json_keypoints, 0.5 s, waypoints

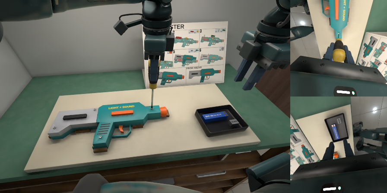R 317 -394 221, 0 0 -100, -98 20 0, 30. L 432 -166 226, 1 -1 -100, 91 -41 1, 29. Base. Head -19 43. Camera 108 -27 460, 69 -24 -68, -33 -95 0
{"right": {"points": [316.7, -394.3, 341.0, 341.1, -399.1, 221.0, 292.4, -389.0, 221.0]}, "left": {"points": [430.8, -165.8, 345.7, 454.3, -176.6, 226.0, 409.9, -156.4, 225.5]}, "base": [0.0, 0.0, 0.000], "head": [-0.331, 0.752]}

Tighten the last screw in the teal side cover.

{"right": {"points": [316.8, -394.5, 341.1, 341.2, -399.3, 221.1, 292.5, -389.1, 221.1]}, "left": {"points": [431.1, -163.9, 341.8, 434.7, -174.6, 221.9, 429.4, -154.9, 221.7]}, "base": [-0.2, 0.1, 0.000]}
